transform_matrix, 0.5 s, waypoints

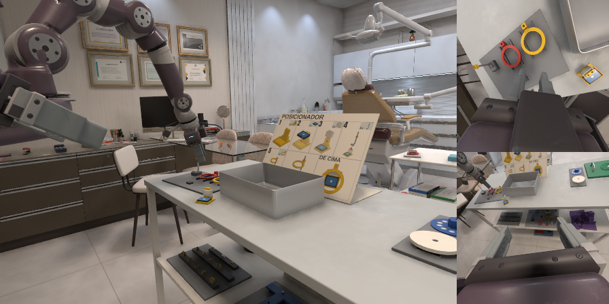R 335 -66 291, 40 77 -50, 87 -48 -4, 94. L 300 609 126, 15 35 -93, 21 -93 -31, 31. Base. Camera 597 -381 320, -19 97 -17, 98 18 -4
right matrix: 0.269 0.874 0.405 0.335 0.420 -0.485 0.767 -0.066 0.867 -0.037 -0.498 0.291; gripper: 0.094
left matrix: 0.965 0.212 0.155 0.300 0.148 -0.927 0.345 0.609 0.217 -0.310 -0.926 0.126; gripper: 0.031
base: 0.000 0.000 0.000

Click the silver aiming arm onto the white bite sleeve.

right matrix: 0.269 0.874 0.405 0.336 0.421 -0.485 0.767 -0.065 0.866 -0.035 -0.498 0.291
left matrix: 0.695 0.698 0.169 0.246 0.637 -0.708 0.305 0.748 0.333 -0.104 -0.937 0.158; gripper: 0.030
